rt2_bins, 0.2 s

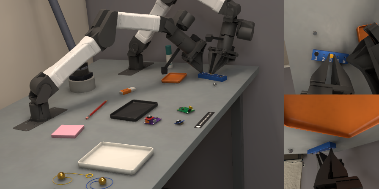R 380 259 28, 48 53 -70, -75 66 -2, 0. L 433 250 33, -13 -37 -92, -97 26 3, 12. Camera 1147 -1346 556, -52 79 -32, 85 52 -9

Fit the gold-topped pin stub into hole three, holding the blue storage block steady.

0 128 128 128 128 128 128 255 128 128 128 128 128 128 223
